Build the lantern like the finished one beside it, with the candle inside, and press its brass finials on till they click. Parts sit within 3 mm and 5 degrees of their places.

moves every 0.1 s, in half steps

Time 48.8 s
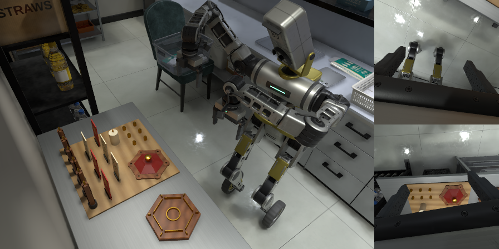C543 R507672502500600500569500428110e529622571 L545691443500600500431500572110e604652404

hold
R500496500 L500496500
R500484500e500484500 L500484500e500484500
R500466500e500466500 L500466500e500466500
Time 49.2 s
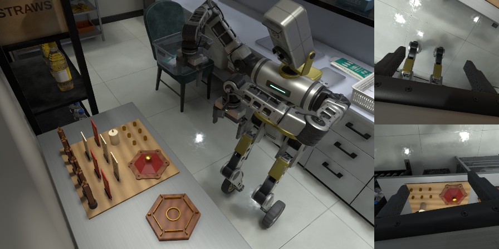C543 R507670502500600500569500428110e529621570 L545688443500600500431500572110e604650405

R500454500e500456500 L500454500e500456500
R500446500e503454500 L500446500e499452502
R500452500e501456498 L500452500e499454502
R500458500e500458500 L500458500e500458500
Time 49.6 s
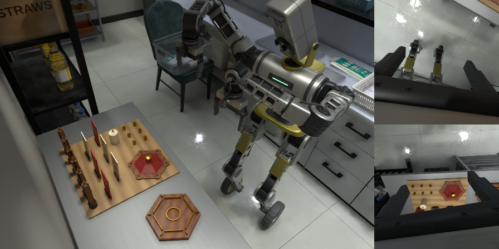C543 R507659502500600500569500428110e529611570 L545677443500600500431500572110e604640405

R500460500e500458500 L500460500e500460500
R500460500e500458500 L500460500e500460500
R500460500e500458500 L500460500e500458500
R500462500e499460502 L500462500e500460500
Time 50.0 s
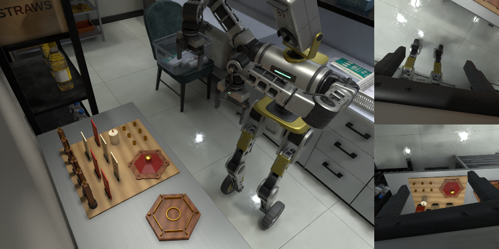C543 R507650502500600500569500428110e529602570 L545668443500600500431500572110e604631405

R500472500e496464502 L500472500e500464497
R500488500e497480500 L500488500
R500498500 L500498500
hold
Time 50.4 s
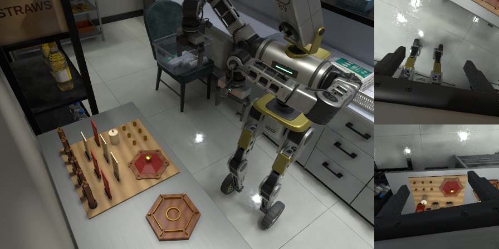C543 R507648502500600500569500428110e529598571 L545666443500600500431500572110e604627404

hold
hold
hold
B502500496
B505500487
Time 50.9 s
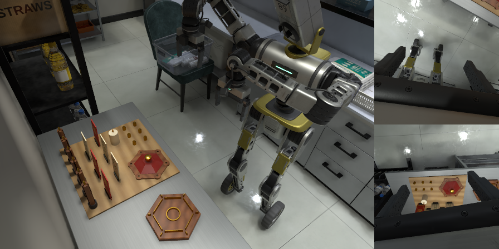C543 R507648502500600500569500428110e529598571 L545666443500600500431500572110e603627404

B510500476
L497500500 B514500466
R497500500 B518499457
R499500502 B521499449
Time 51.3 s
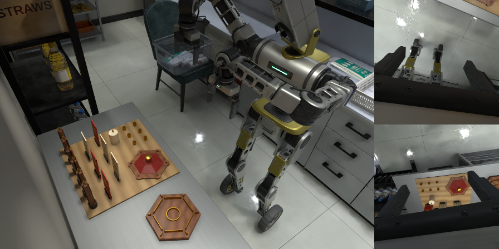C543 R503647508500600500563500422110e531598576 L536666446500600500437500578110e589627403

L499500502 B524499442
B527498435
B529498429
R499500502 L499500502 B531498425
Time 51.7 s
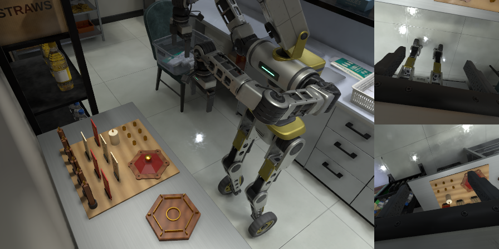C543 R496647526500600500545500411110e537598585 L516666458500600500455500589110e561627405

R500500503 B532498422
B533497420
B532497420
B532498421
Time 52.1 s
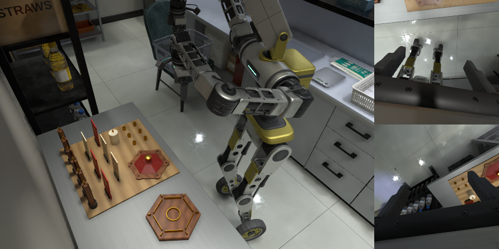C543 R493647547500600500523500403110e547598595 L496666477500600500477500597110e527627414

B531498424
B530498427
B528498432
B525498438
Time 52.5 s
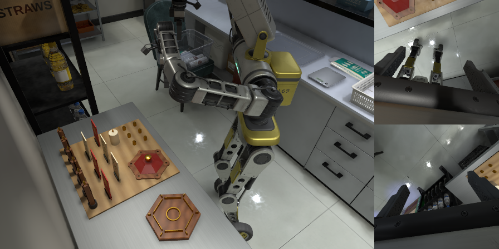C543 R495648567500600500501500400110e558598602 L482666498500600500499500600110e499627429

B522499445
B519499453
R500500497 B516500462
R498500499 B512500472
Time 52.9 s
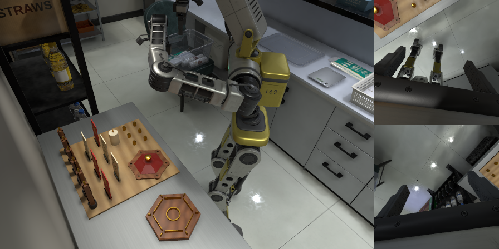C543 R499648580500600500486500401110e566598605 L476666513500600500514500599110e482627443

B508500482
L500500497 B503500492
R500500497 L500500497 B501500501
B501500510
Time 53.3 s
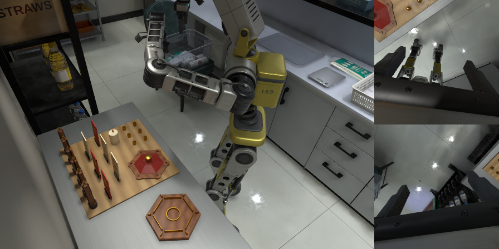C543 R499648582500600500483500401110e568598605 L474666516500600500517500599110e478627446

B502500518
R499500502 B503500527
R500500500 B504500534
R498500499 B505500542
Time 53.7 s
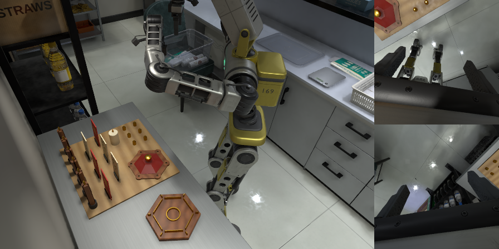C543 R492648577500600500490500400110e558598604 L471666509500600500510500600110e481627439

L500500497 B506500549
B507500555
B507501561
B507501567
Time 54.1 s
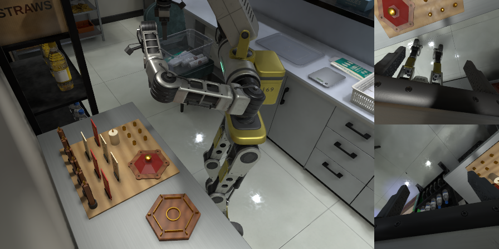C543 R476648562500600500507500400110e536597601 L467666492500600500493500600110e488627425

R500498497 B508501571
B509500575
B509500578
B509501581
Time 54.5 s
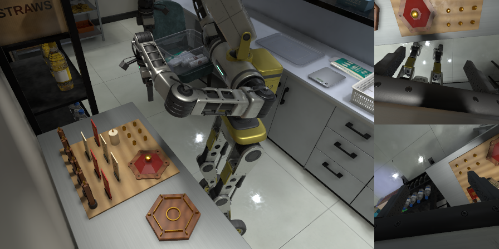C543 R458647539500600500529500404110e509597590 L466666469500600500471500596110e501627408

B509501582
B509501583
B510501582
B510501581
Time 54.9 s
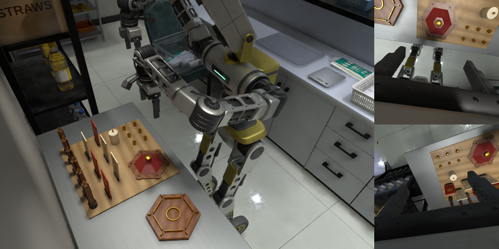C543 R446647509500600500552500415110e482597571 L471666443500600500448500585110e520627393

B509500579
B508500577
B508501573
B508501569
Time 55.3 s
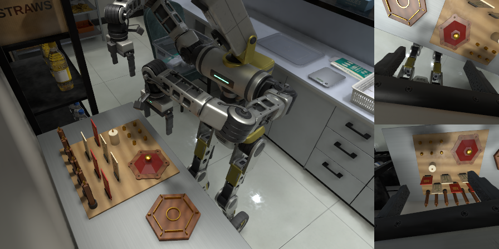C543 R441647480500600500570500429110e462597548 L481666422500600500430500571110e540627384

B508500564
B507500558
B506500552
B505500545
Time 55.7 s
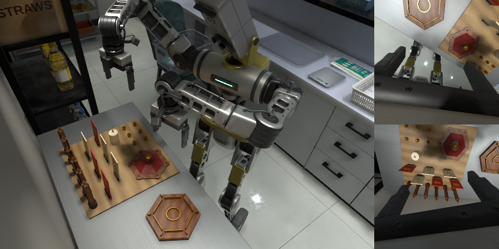C543 R442647457500600500582500443110e451597528 L492666406500600500418500557110e557627380

B504500538
R499500502 B503501530
B503500523
R500500503 L499500502 B502500514
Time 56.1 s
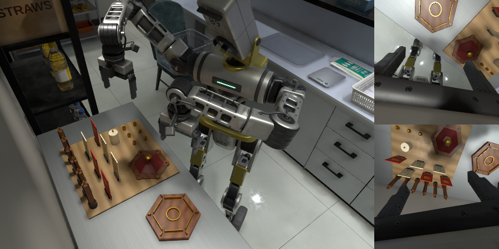C543 R445647445500600500587500451110e446597516 L499666399500600500413500549110e566627380

B501500506
R498500503
hold
R500500500
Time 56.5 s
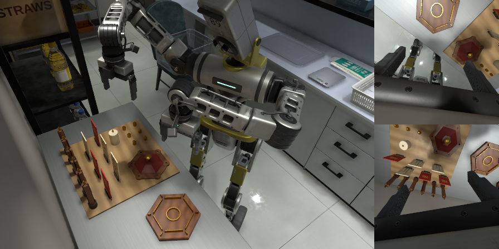C543 R445647444500600500588500452110e446598516 L499666398500600500412500548110e567627380

hold
hold
R492500511500502500460 L514500501
R479500524500504500460 L530500503
R463500547500508500460 L558500503e555490483
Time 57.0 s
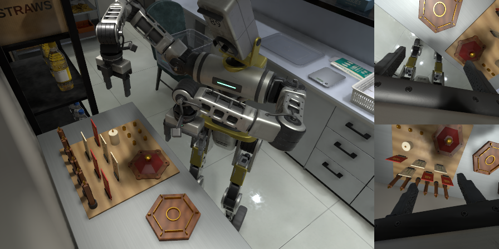C543 R442647447500600500587500450068e445599518 L504666399500600500412500548110e570627378

R447500565500512500490 L584500505e579480481
R434500578500514500500 L601498508e594488480
R430506585502514501500 L608498508e599500484
R428520586502516501500e497562560 L612500506e603508489
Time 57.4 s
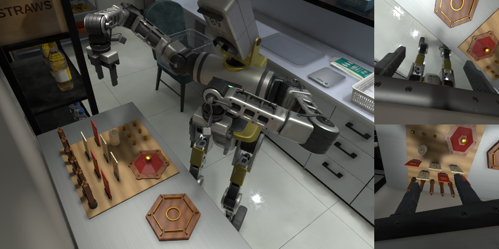C543 R428649464500600499581500441064e441613531 L526666400499600500412500548110e589625374

R431534583502518501500e515538561 L612500506e606510499
R441554573502520501500e520536557 L614500508
R452576561502520501500e521528548 L614500508
R466596542502518501500e523514537 L612500506
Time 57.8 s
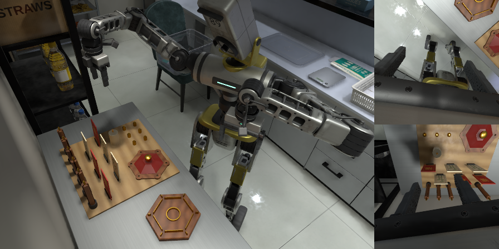C543 R417662479500600500572499430064e445621543 L550666401499600500412500548110e613627374

R481606526502518501500 L612500506
R493612510502516501500 L614500505
R501612498500516500500 L611498505
R506612492500516500500 L605498506
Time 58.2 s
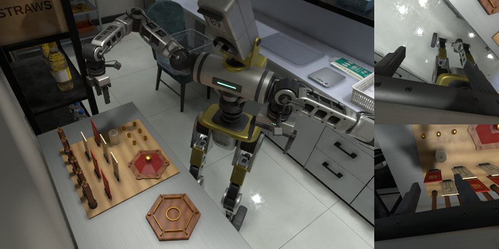C543 R416683481500600500564500423064e447623545 L571666401499600500412499548110e638633384

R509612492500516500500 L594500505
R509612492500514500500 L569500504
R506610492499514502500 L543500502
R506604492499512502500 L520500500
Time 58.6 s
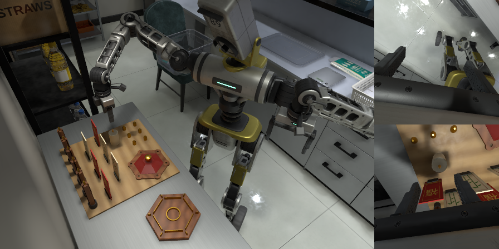C543 R417708479500600500555500416064e442627542 L587666402500600500412500548110e653639396

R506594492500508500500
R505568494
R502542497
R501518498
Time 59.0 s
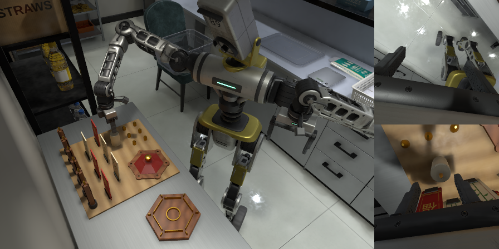C543 R418724478500600500552500414064e438634538 L588666402500600500412500548110e654639397

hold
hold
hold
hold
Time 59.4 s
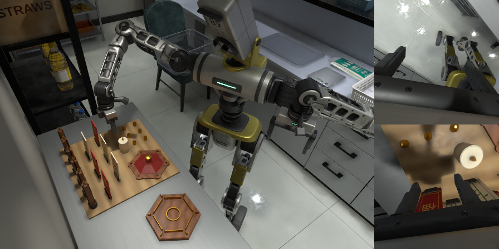C543 R418724477500600500552500414064e438634538 L588666402500600500412500548110e654639397

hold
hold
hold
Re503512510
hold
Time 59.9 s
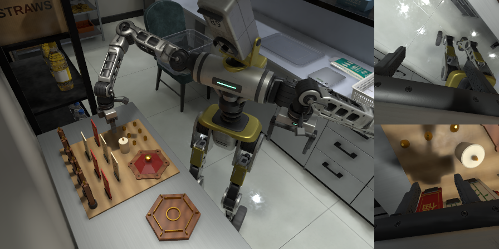C543 R418724477500600500552500415064e438635538 L588666402500600500412500548110e654639397

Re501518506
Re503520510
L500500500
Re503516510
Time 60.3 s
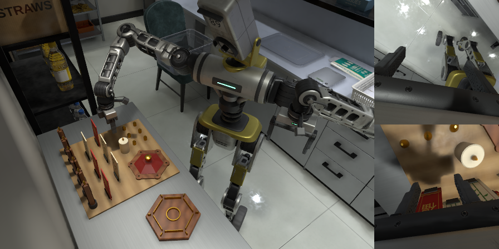C543 R418724478500600500552500415064e438638540 L588666402500600500412500548110e654639397

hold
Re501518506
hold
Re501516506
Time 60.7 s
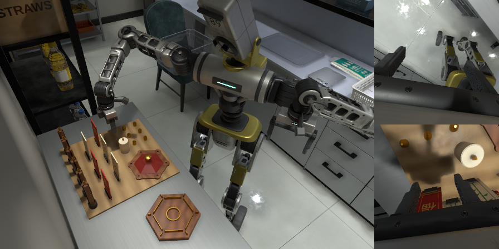C543 R418724477500600500552500415064e439642541 L588666402500600500412500548110e654639397

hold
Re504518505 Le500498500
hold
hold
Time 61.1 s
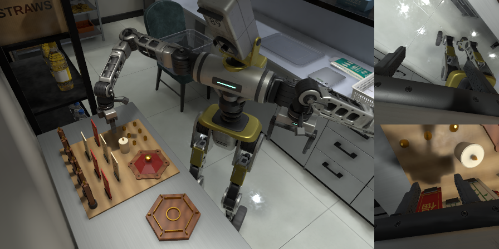C543 R418724477500600500552500415064e439645542 L588666402500600500412500548110e654639397

hold
R502492497500502500500
R508484493500506500500
R519480484500514500500
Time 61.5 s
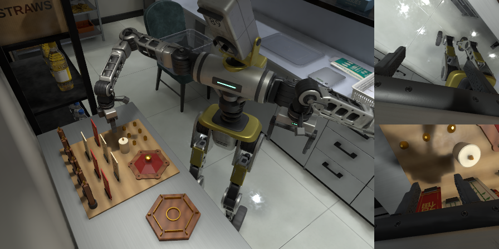C543 R419722476500600500549500413064e440645542 L588666402500600500412500548110e654639397

R532484474500522500500
R542490464500528500500
R546498462500530500500
R542508464500528500500
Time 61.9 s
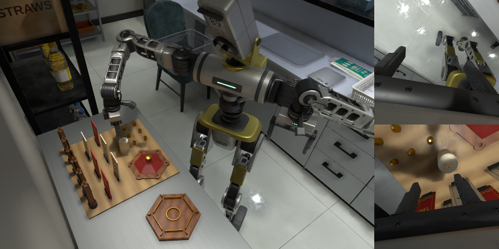C543 R428720469500600500530500405064e437645538 L588666402500600500412500548110e654639397

R535516469500524500500
R523520480500516500500
R513518490500510500500
R505510496
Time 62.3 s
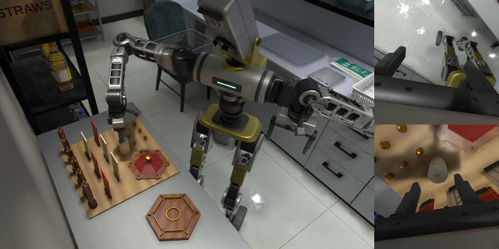C543 R433724465500600500519500402064e434646533 L588666402500600500412500548110e654639397

hold
R500500500
hold
R500502500
R501510498
R502522497
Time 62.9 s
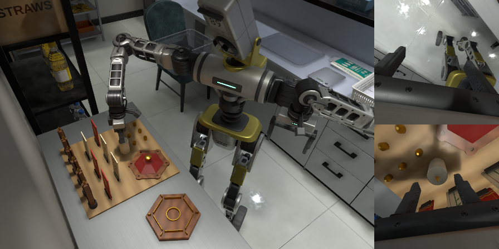C543 R433726464500600500519500402064e434647533 L588666402500600500412500548110e654639397

R502536497
R501546498
R500540500
R499528502
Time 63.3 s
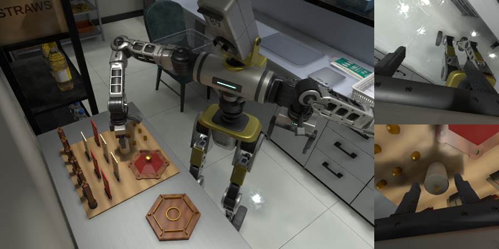C543 R433734464500600500519500402064e432648530 L587666402500600500412500548110e654639397

R499514502
R500504500
hold
R500498500500500500476
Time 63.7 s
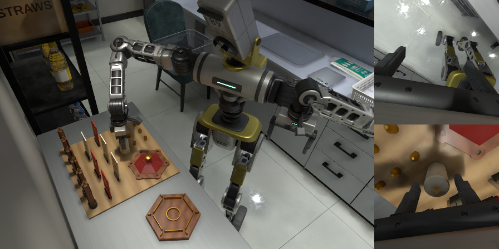C543 R433735464500600500519500402064e432649529 L588666402500600500412500548110e654639397

hold
R500500500
hold
R500498500
R501488498500500500496
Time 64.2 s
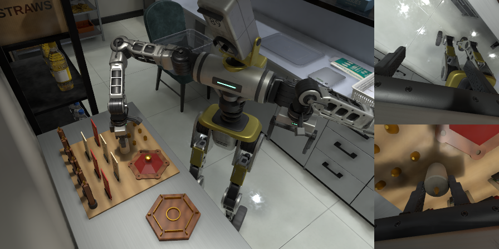C543 R433735464500600500519500402043e432648529 L587666402500600500412500548110e654639397

R503472492
R511456468
R521448441
R534452418e474504431
